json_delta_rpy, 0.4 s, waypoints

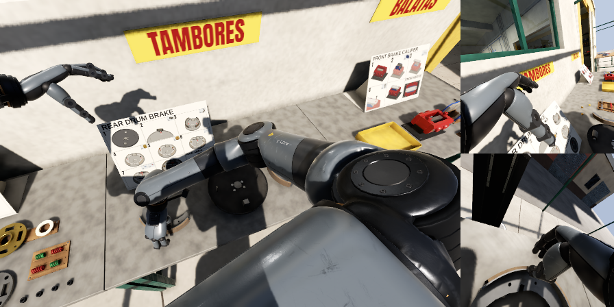R 385 61 49, 2 0 -100, -79 62 -2, 26, tips 17 26 123, 25 68 125, 6 68 125, -13 40 67. L 637 35 469, -12 -62 -78, -60 67 -44, 96, tips 17 13 122, 29 -106 123, 6 -107 125, -18 -107 121. Camera 111 -39 784, 51 -31 -80, -52 -85 0

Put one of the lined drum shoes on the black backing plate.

{"right": {"position": {"x": 20.5, "y": 18.8, "z": 35.0}, "rotation": {"roll": 0.5, "pitch": 1.0, "yaw": 0.1}, "grip": 0.28, "thumb": {"thumb_x": -0.8, "thumb_y": -0.9, "thumb_z": 1.1}, "index": {"index_x": 0.0, "index_y": 0.2, "index_z": 0.5}, "middle": {"middle_x": 0.0, "middle_y": 0.1, "middle_z": 0.1}, "ring": {"ring_x": 0.0, "ring_y": 0.0, "ring_z": 0.1}}, "left": {"position": {"x": 2.0, "y": 1.5, "z": -0.2}, "rotation": {"roll": 0.0, "pitch": 0.1, "yaw": 0.0}, "thumb": {"thumb_x": -0.1, "thumb_y": -0.1, "thumb_z": 0.0}, "index": {"index_x": 0.0, "index_y": 0.1, "index_z": 0.0}}}
